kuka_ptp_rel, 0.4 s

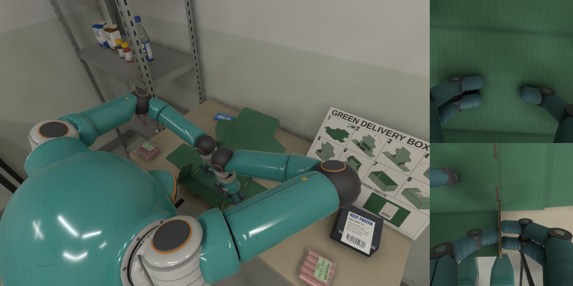R joints 92 52 -94 128 -109 72 9, 344 -104 844, 10 0 -99, 1 -100 0, 0, tips 0 -10 129, 12 6 130, -12 6 129. L joints 85 34 -90 101 -116 72 2, 426 27 781, 18 1 -98, 1 -100 -1, 44, tips 0 31 128, 12 -29 130, -12 -31 127. Torso joints 470. Base. Camera -14 -390 1573, 53 49 -70, 63 -78 -7

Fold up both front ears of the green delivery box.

R: PTP_REL {A1 -0.08, A2 -1.84, A3 -0.22, A4 -11.22, A5 6.55, A6 -2.62, A7 -10.81}
L: GRIP(45.4)
